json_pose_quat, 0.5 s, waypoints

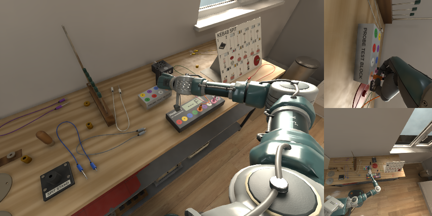R 637 -381 71, 54 -54 -64, 71 70 0, 1, tips 17 35 106, 18 58 109, 6 46 63, -10 43 55, -22 42 50. Base. Camera 119 -44 595, 57 -33 -76, -51 -86 0
{"arm": {"position": [0.637, -0.381, 0.071], "rotation": [0.390, 0.348, 0.837, -0.163], "gripper": 0.001, "thumb": [0.017, 0.035, 0.106], "index": [0.018, 0.058, 0.109], "middle": [0.006, 0.046, 0.063], "ring": [-0.010, 0.043, 0.055], "little": [-0.022, 0.042, 0.050]}, "base": [0.000, 0.000, 0.000]}

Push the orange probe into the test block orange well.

{"arm": {"position": [0.636, -0.382, 0.062], "rotation": [0.389, 0.347, 0.837, -0.165], "gripper": 0.000, "thumb": [0.022, 0.061, 0.089], "index": [0.025, 0.033, 0.088], "little": [-0.021, 0.042, 0.050]}}
